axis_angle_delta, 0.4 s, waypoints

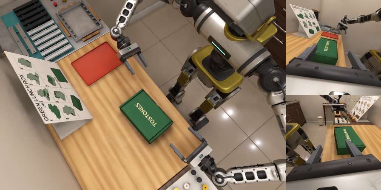R 353 -203 166, 0 95 -33, 97 8 23, 75. L 402 184 175, 9 -99 -11, -100 -9 0, 100. Base. Camera 620 194 1038, -21 -29 -93, -81 58 0

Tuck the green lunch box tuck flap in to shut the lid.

done
